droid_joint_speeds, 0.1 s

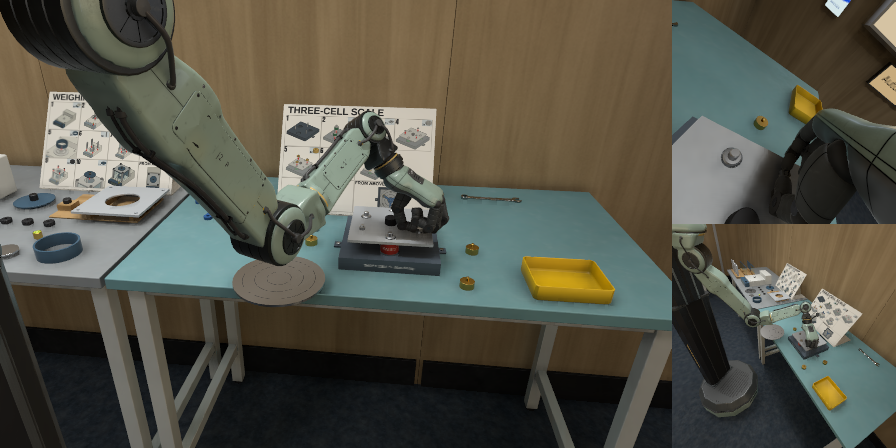R joints -29 30 81 -38 -98 67, 681 189 914, 2 -2 -100, 67 -74 3, 1, tips 22 40 129, 25 68 131, 8 52 82, -13 49 73. Torso joints 675. Base. Camera 19 -536 1405, 47 77 -44, 86 -52 0

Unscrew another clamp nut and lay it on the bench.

[0.22, -0.37, 0.61, 0.60, 0.67, -1.44, 1.00, 0.000, 0.000, 0.000, 0.000, 0.000, 0.000, 0.000, -0.002, -0.015, 0.000, 0.010, -0.017, 0.000, 0.000, 0.000, 0.00]
